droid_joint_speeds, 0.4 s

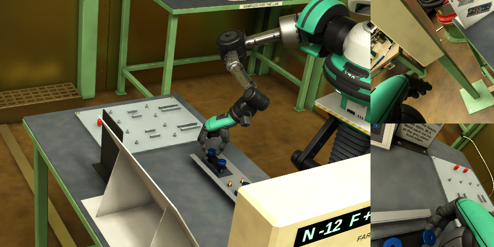R joints 64 43 -80 111 32 -103 112, 474 -183 41, -1 -1 -100, 65 -76 0, 17, tips 16 30 124, 23 64 125, 6 61 124, -10 43 56, -22 42 51. L joints -4 46 51 123 63 -102 -4, 352 481 229, 0 0 -100, -100 0 0, 96, tips 15 12 123, 21 -106 124, 4 -106 125, -13 -107 122, -28 -104 102. Torso joints 283. Base. Camera 1610 939 1018, -58 -65 -49, -78 62 11

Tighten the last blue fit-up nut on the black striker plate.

[0.08, 0.64, -0.16, 0.32, 0.06, 1.41, -1.49, 0.75, -0.007, -0.022, 0.004, 0.001, 0.017, 0.003, -0.001, 0.013, 0.002, 0.000, 0.000, 0.000, 0.000, 0.000, 0.000, -0.01, -0.01, 0.00, 0.00, 0.00, 0.00, 0.00, 0.00, 0.000, 0.000, 0.000, 0.000, 0.000, 0.000, 0.000, 0.000, 0.000, 0.000, 0.000, 0.000, 0.000, 0.000, 0.000, 0.002, 0.000, 0.000, 0.000]
